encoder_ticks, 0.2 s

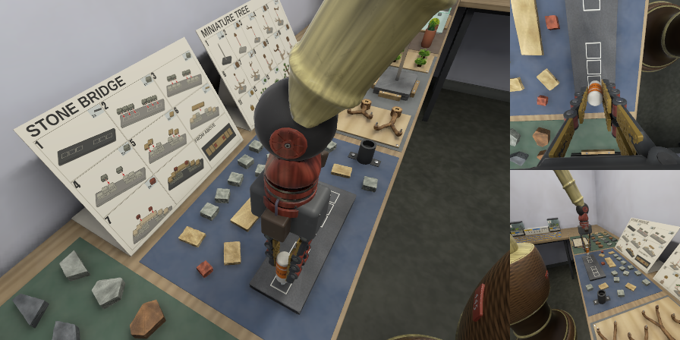R joints -15 15 36 103 0 26 -74, 500 129 89, 1 0 -100, -100 0 -1, 24. Torso joints 264. Base. Camera 397 365 545, 39 -60 -70, -86 -51 -4
1872,2216,2455,3215,2043,2346,1204,24,264,0,0,2048

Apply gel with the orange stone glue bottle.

1880,2205,2452,3222,2043,2353,1197,21,264,0,0,2048
